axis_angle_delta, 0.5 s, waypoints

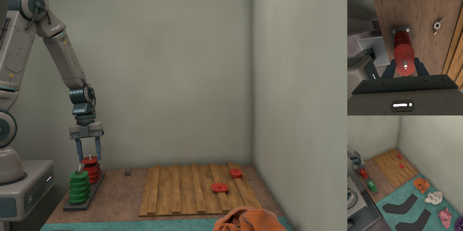R 297 218 91, 8 -9 -99, 100 -1 8, 51. Base. Camera 605 -1321 478, -1 99 -16, 100 0 -3

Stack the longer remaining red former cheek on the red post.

position: 0.0 0.0 -1.3; rotation: 0.74 -0.62 0.26 0.3; gripper: 4.2
